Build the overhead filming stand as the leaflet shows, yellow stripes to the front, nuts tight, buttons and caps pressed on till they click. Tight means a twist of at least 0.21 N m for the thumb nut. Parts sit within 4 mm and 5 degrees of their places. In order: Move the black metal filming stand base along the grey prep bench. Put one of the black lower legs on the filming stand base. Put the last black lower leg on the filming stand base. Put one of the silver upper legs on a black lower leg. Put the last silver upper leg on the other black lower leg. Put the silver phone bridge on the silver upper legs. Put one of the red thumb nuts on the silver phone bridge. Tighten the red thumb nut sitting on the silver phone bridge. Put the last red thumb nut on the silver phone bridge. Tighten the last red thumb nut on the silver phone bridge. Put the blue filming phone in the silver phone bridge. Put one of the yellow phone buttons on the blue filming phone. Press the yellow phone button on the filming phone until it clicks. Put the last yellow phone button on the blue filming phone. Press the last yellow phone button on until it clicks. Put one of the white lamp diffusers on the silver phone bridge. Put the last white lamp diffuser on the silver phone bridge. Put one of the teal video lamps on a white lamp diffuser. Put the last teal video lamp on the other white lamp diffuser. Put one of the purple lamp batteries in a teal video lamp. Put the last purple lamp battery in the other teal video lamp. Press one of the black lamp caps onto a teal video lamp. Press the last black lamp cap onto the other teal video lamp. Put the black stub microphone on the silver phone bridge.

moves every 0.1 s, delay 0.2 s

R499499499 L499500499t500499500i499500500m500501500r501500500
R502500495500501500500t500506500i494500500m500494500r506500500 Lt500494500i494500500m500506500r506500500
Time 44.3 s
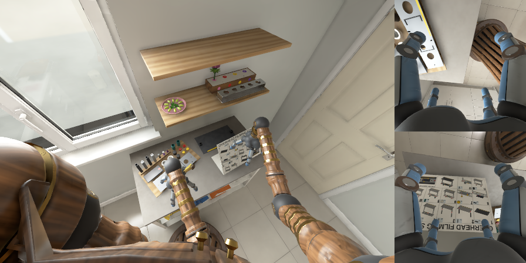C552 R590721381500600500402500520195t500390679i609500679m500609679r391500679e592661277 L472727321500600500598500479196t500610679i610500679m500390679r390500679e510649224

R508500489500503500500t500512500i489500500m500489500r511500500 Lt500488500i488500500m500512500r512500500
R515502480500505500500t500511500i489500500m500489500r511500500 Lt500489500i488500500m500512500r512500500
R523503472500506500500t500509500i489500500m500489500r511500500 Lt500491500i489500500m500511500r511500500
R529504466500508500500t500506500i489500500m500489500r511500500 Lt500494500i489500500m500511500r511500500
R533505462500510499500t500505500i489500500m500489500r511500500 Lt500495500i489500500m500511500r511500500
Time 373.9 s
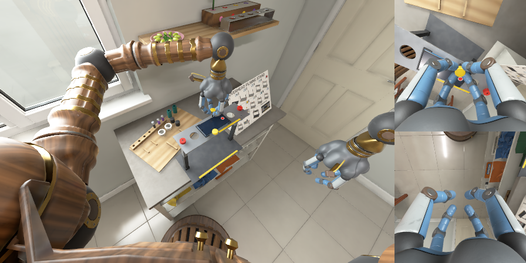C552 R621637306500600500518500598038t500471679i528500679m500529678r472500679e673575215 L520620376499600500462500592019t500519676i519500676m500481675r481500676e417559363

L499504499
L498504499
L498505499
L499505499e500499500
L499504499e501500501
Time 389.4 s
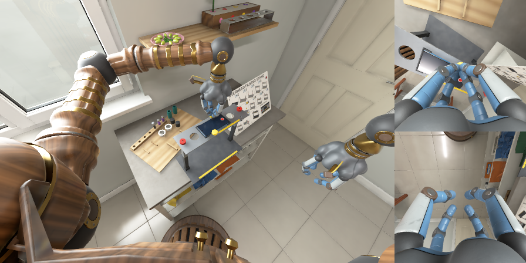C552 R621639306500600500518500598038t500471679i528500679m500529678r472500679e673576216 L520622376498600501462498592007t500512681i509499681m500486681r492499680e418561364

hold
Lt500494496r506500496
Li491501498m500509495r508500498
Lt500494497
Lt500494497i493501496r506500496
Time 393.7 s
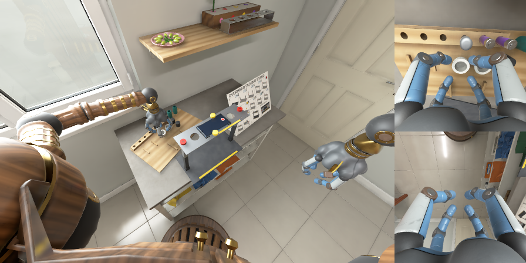C552 R622639306500600500518500598038t500471679i528500679m500529678r472500679e674576215 L441686398501600500478500598062t500541679i541500679m500459679r459500679e366594328

L500503499
L500507499e503501503
L500509499
L500509499
L501508499
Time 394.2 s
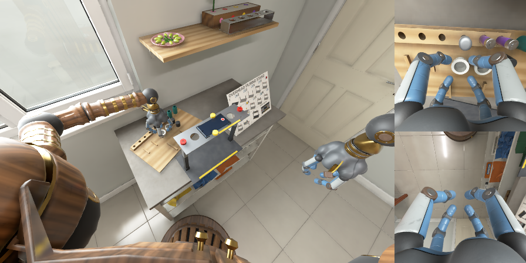C552 R622639306500600500518500598038t500471679i528500679m500529678r472500679e674576215 L441688398501600500478500598062t500541679i541500679m500459679r459500679e366595328

L500505499
hold
L499500499
Lt500498500i498500500m500503500r502500500
L500500499t500492500i492500500m500509500r508500500
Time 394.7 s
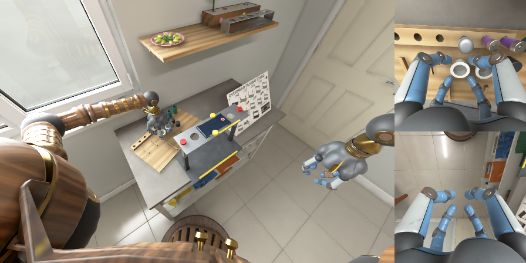C552 R622639306500600500518500598038t500471679i528500679m500529678r472500679e674576215 L441691398501600500478500598062t500541679i541500679m500459679r459500679e367596328

Lt500498499i497500499m500504499r504500499
Lt500488495i483500493m500517493r517500493
Lt500497500i497500500m500504500r503500500
Lt500499502r501500502
Lt500495498i491500496m500510496r510500496
Lt500483490i474500485m500527484r526500485
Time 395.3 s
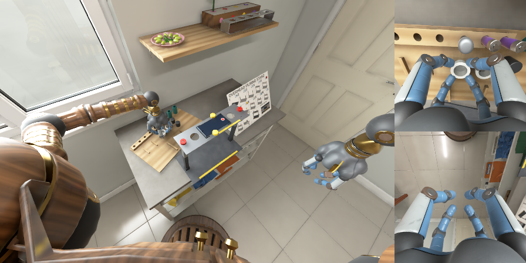C552 R622639306500600500518500598038t500471679i528500679m500529678r472500679e674576215 L441691398501600500478500598046t500533678i533500677m500468678r467500678e367596328

L499499499t500477486i466500479m500535478r534500478
L499496499i468500481m500533480
L499492499t500477487i467500480m500534479r534500479
L500488499m500534478
L500486499t500477487
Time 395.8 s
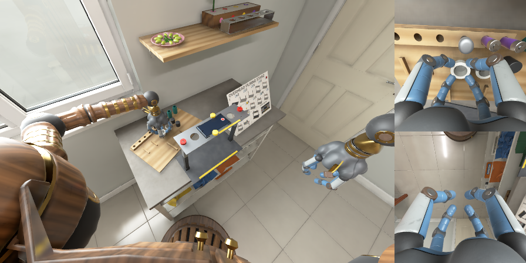C552 R622639306500600500518500598038t500471679i528500679m500529678r472500679e674576215 L441691398501600500478500598042t500532677i531500676m500471676r470500676e367596328

L500485499
L499486499
L499491499
hold
hold
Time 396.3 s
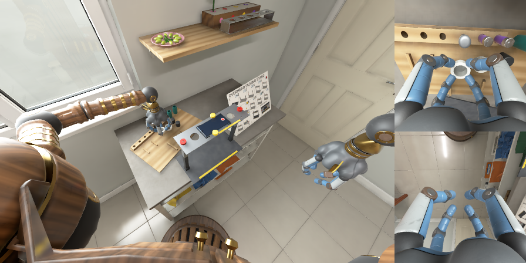C552 R622639306500600500518500598038t500471679i528500679m500529678r472500679e674576215 L441684398501600500478500598042t500532677i531500676m500471676r470500676e366593328

L504494496
L508486492
L513476487500501500500
L517469484500502500500e501482507
L521463481500504500500t500476486i467499481m499534478e501479508
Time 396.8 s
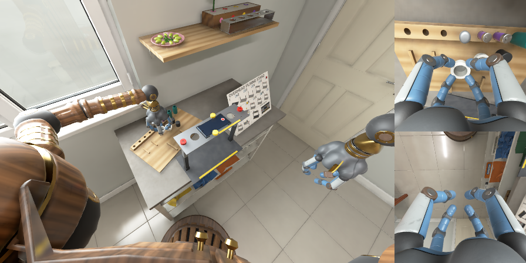C552 R622639306500600500518500598038t500471679i528500679m500529678r472500679e674576215 L443680396501600500478500598042t500532677i531500676m500471676r470500676e365592328

L523460479500505500500
L524459477499506500500
L524458478499506500500
L524458478499507500500
L524458478499507500500e509477513
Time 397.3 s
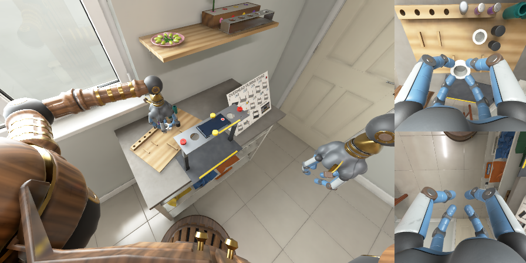C552 R622639306500600500518500598038t500471679i528500679m500529678r472500679e674576216 L454661387500600501486499599041t500531676i531500676m500470676r470500676e365582332

L525459477499507500500
L525459477499507500500
L525460477499507500500
Re500500504 L525461476499507500500i468500482r534500478e516478515
Re500500503 L525464476499507500500e518478515
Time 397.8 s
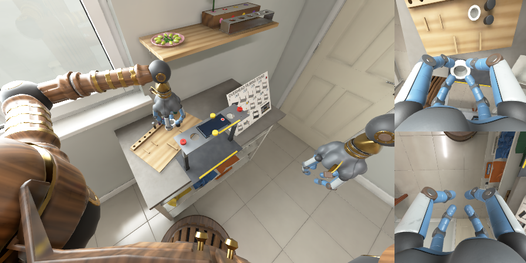C552 R622639306500600500518500598038t500471679i528500679m500529678r472500679e673576216 L468638375500600501499499600041t500531676i531500676m500470676r470500676e370570338

L526466475499506500500e521480516
L527470473499505499500e521483515
L528476472499504499500
L529483470499503500500
L529490469
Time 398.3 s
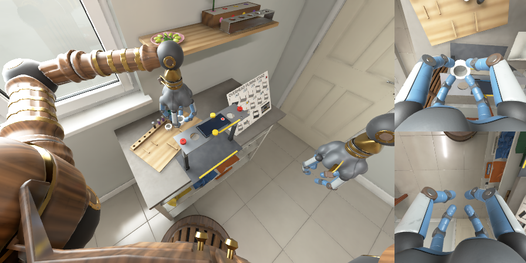C552 R622638306500600500519500598038t500471679i528500679m500529678r472500679e673575216 L482619361500600501510499599041t500531676i531500676m500471676r470500676e379558346

L525497473
L519504479e520498511
L511510486
L504513493
L500513497
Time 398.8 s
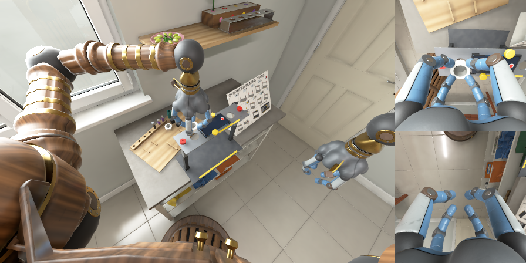C552 R621639306500600500518500598038t500471679i528500679m500529678r472500679e673575216 L497615347499600500513500599041t500531676i531500676m500471676r470500676e394554355

L499509499
L499504499
hold
Li469500483m499535477r534499478
hold
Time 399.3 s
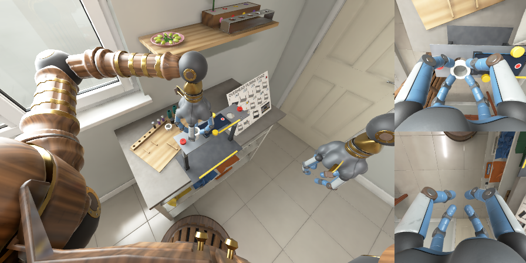C552 R622639306500600500518500598038t500471679i528500679m500529678r472500679e673575215 L498621346500600500513500599041t500531676i531500676m500471676r470500676e395557355

hold
hold
L498500499
L497500499
hold
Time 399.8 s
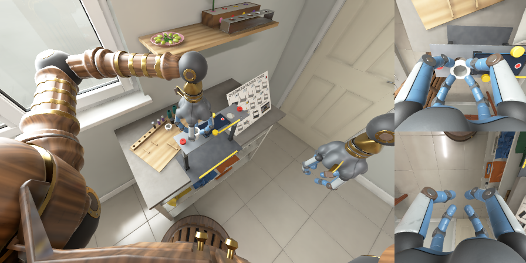C552 R622639306500600500518500598038t500471679i528500679m500529678r472500679e673575216 L498621346500600500513500599041t500531676i531500677m501471676r470500676e395557355

hold
hold
L499501499
L500503499
L500504499
L500504499
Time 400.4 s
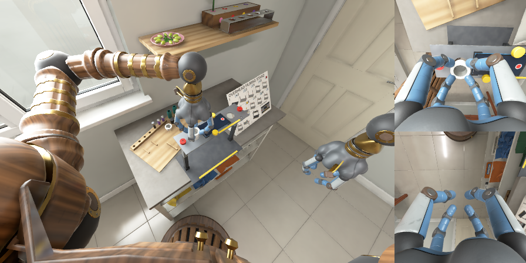C552 R622639306500600500518500598038t500471679i528500679m500529678r472500679e673575216 L498621346500600500513500599041t500531676i531500677m501471676r470500676e394557355

L500504498
L499504498i469499483r534501479
L499504499
L498504499
L498504499
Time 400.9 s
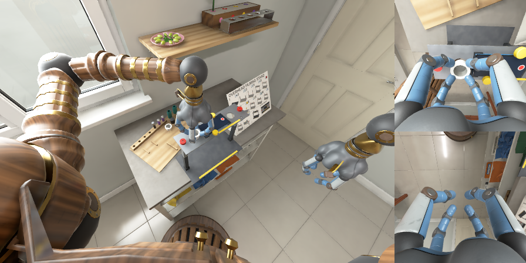C552 R622639306500600500518500598038t500471679i528500679m500529678r472500679e673575216 L499624345500600500513500599041t500531676i531500677m501471676r470500676e395559355

L498504499
L499505499
L499505499
L499504499
L499504499
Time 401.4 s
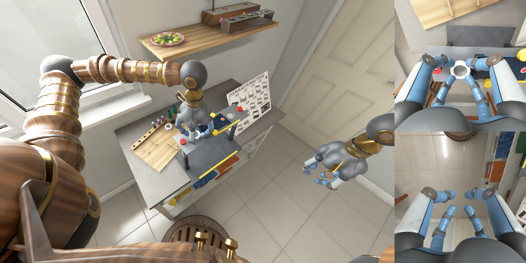C552 R622639306500600500518500598038t500471679i528500679m500529678r472500679e673575216 L499627345500600500513500599041t500531676i531500677m501471676r470500676e395561355

L499504499
L499499499
hold
hold
L498500499
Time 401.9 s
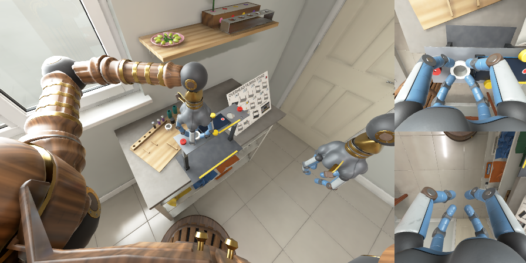C552 R622639306500600500518500598038t500471679i528500679m500529678r472500679e673576216 L499627346500600500513500599041t500531676i531500677m501470676r470500676e395562356

Lt500476486i470499484m498536476
hold
Lt500480489i475499488m499530482r528500484
Lt500492496i490500496m500512494r511500495
Lt500501500i500500501m500500501r500500501
Lt500501500i501500500m500499500r499500500
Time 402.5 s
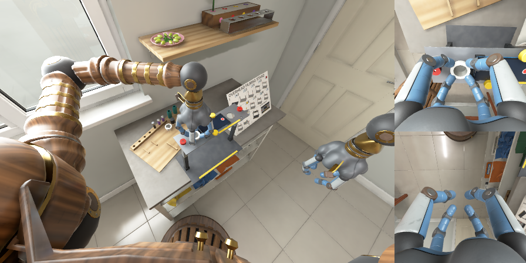C552 R622639306500600500518500598038t500471679i528500679m500529678r472500679e673575216 L498627345500600500513500599042t500532676i531500677m501470676r470500676e395562355

Lt500501500i502500500m500499500r499500500
Lt500501499i502500499m500498499r499500499
Lt500502499i502500499r499500499
Lt500502500i502500500m500498500r499500499
hold
hold
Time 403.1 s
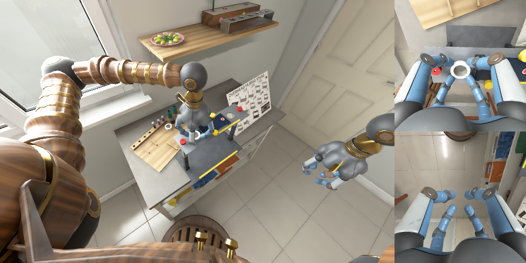C552 R622639306500600500518500598038t500471679i528500679m500529678r472500679e673575216 L498628345500600500513500599048t500535676i535500676m500467676r467500676e395562355

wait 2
L499499499
L499495499
L499490499t500501501i502500501m500497501r498500501
L498484499t500502501i504500501m500495501r495500502
L498481499t500503502i504500502m500495502r494500503
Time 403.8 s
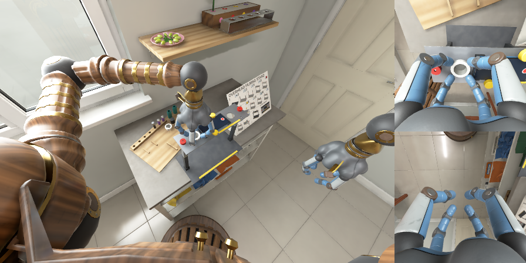C552 R622639306500600500518500598038t500471679i528500679m500529678r472500679e673575215 L499626345500600500513500599050t500536676i535500677m500466677r466500676e395561355

L499487499t500503501m500496501
Li502500501m500497501r497500501
hold
Li501500500
Lt500501501i501500500r499500500
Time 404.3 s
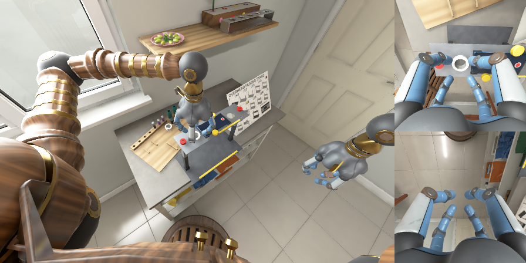C552 R622639306500600500518500598038t500471679i528500679m500529678r472500679e673575216 L499620345500600500513500599060t500540678i540500679m500461678r461500679e395558355

L498499499t500509504i514500504m500491503r487500504
Lt500527506i541500507m500470506r459500507
Lt500549504i573500497m500448504r429500498
Lt500557498i581500482m500444498r419500482
Lt500539495i556500480m500458494r443500480
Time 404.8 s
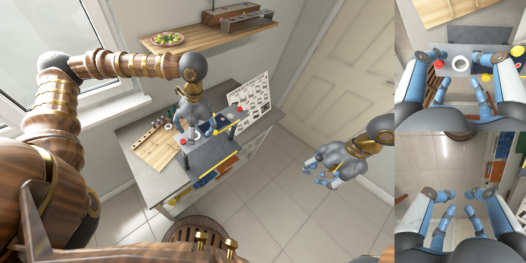C552 R622639306500600500518500598038t500471679i528500679m500529678r472500679e673575216 L498620345500600500513500599097t500558684i566500685m500442684r434500685e395558355

Lt500522494
Lt500509497i516500489r484500489
Li513500490r487500490
hold
L498499500t500493500m500501500
